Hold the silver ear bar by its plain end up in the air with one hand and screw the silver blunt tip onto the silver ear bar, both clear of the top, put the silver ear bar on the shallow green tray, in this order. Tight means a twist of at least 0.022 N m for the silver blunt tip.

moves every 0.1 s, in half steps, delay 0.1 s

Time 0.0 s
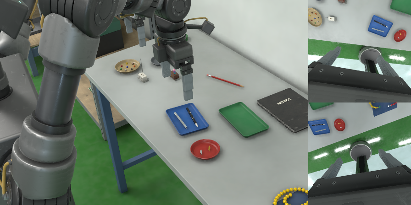C535 R499651478500600500539500408110e465565417 L467671588500600500539500408110e405595589

hold
R500504500501504504500 L503504494500504500500
R499512501506508508460e541514484 L508512486500512500460
R499526504510516518460e573530469 L521526470499524499460
R499542507516526530460e596544454 L534540455500538497460
R500554511523536540460e613562443 L544554439500550497460
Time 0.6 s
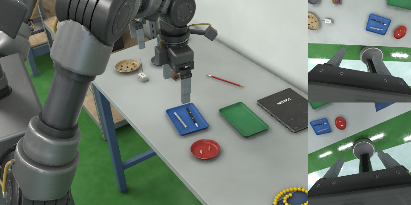C535 R498654478492600505532507406096e472568414 L470674584501600499529499404074e407596589

R499560516526540545460e623580430 L551564426500560497460
R499562516528544548460 L554570421499566496469
R499562516527544549460 L554570418497568494500e568542491
R500558517527544549464 L552570419497568494500e572546487
R499558518527544549500 L552570419497568494500
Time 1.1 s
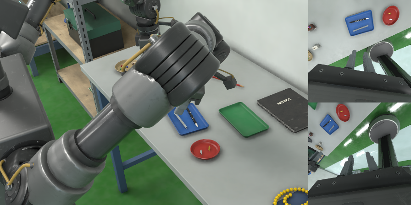C535 R498669482462586534490532406030e500588397 L482691566503600498476499403021e421602586

R501558518528546548500 L554570421499568496500
R503558517530546549500 L554570418499566496500
R504556516530544549500 L554570418496566496500
R507556516530544549500 L554570418496568496500e573540446
R509556517528546551500 L552572419496568496500e572540439
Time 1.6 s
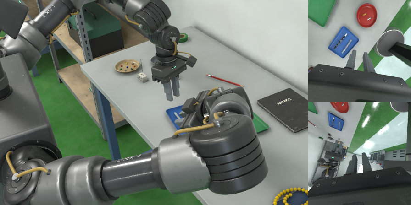C535 R499683487451555568442538428015e517620380 L495709545503600494426498432021e440612578

R510556516527546549500 L552570419496568496500e571542435
R511556514530546549500 L552570419496568496500e569552433
R514556514530546549500 L552570419496568496500e565564435
R514556511527544547500 L545570429497558497500e555564436
R513550510524540544500 L538564442497548497500
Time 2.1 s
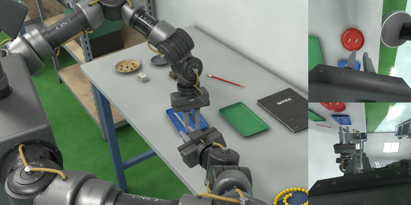C535 R502697490467518593408518464015e519653369 L508726525501599489401499484021e458624561

R510540510520532534500 L524554465497532497500
R507528507516522524500 L511542483500516497500
R503514506509512511500 L503524497e506526500
R500506503503506506500 L500510500
R500500500
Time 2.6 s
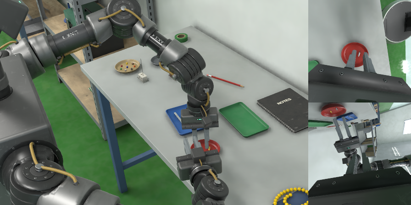C535 R504705492485500599401500485015e516674368 L513737519500599488400500504021e465635552

L500500500500500500500
hold
hold
L499504501500500500495
L499510501
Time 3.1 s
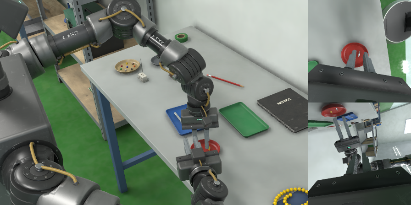C535 R504705492486500599401500486015e516674367 L513737519500599488400500504021e465636553

L499522501
L500528500500498500496
L500528500
L500524500
L499518501e500520506
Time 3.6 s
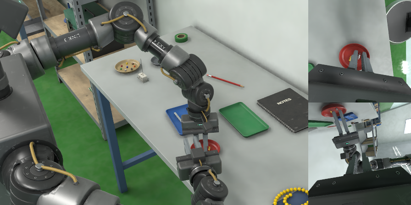C535 R504705492486500599401500486015e516674367 L513743519500599488400500503012e465639553

Re501496504 L497512500e496522510
hold
hold
hold
L500500500500500500497
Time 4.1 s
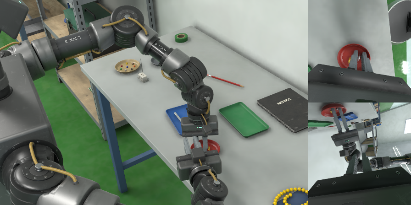C535 R504705492486500599401500486015e516674368 L512745519500599488400500503012e465643554

hold
L500500500500500500497
hold
L500500500500500500497
hold
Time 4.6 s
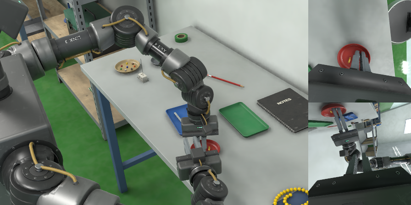C535 R504705492486500599401500486015e516674368 L512745519500599488400500503005e465643553

hold
R499500501499500516500 L500488500500500500505
R499500501496500533500 L500472500
R500500500492500557500 L500450500500506500500
R499500499489500571500 L496436501500514500500
R500498500487500581500e497504497 L490436507500536500500
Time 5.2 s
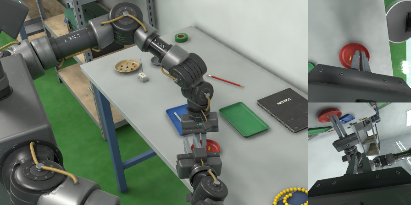C535 R504705492485500599403480486015e516675367 L513740519500599488400500504005e465640554

R499500499487500581500 L486448511500558500500
R500500500487500581500 L484460516499576501500
R500502500487500581500e497508497 L483468517499584501500e496466490
R500500500487500581500 L482470518500588500500e497472489
R499498501487500581500 L482472518500590500500e496476493
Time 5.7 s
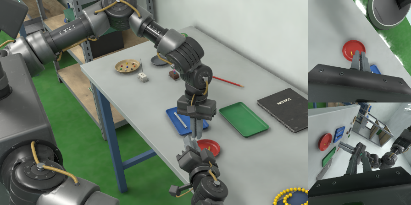C535 R504705492485500599440421491015e515677366 L509728522494599489415500552005e463628553

R500498506487502581500 L482472521500590500500e496478493
R497500511487502583500 L482472518500590500500e494476494
R496500521489500582500 L483472520500590500500e494476494
R496500530487500581500 L483472520500590500500e493474496
R496500538487500581500 L483472520500590500500e492476500
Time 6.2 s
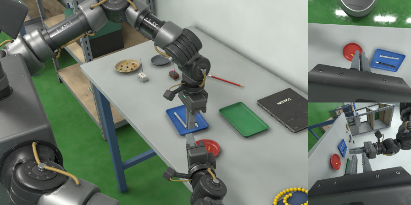C535 R503705494486500599506400500015e514679367 L505720526488599497476500597005e461622552

R492500545487500583500 L483470520500590500500e489470500
R490500550489500582500 L484470518500590500500e487474504
R490500552487500581500 L485472521501590501500e484468501
R492500554486500582500 L486472520500590500500e483472509
R492498554487500581500 L486470520500590500500e480470511
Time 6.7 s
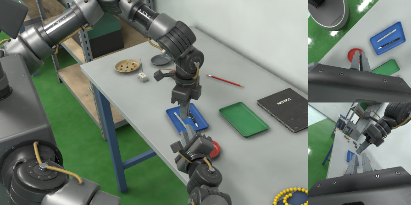C535 R502705505486499599569428510015e516684377 L501713531489599506551500586005e458615553

R493500552487500581500 L486470517500590500500e476466513
R493500550489500579500 L486472517500588500500e477474517
R493500541489500568500 L490476507500574500500e482482516
R494500534492500551500 L493482496500556500500
R497498525496500527500 L499490482501534501500
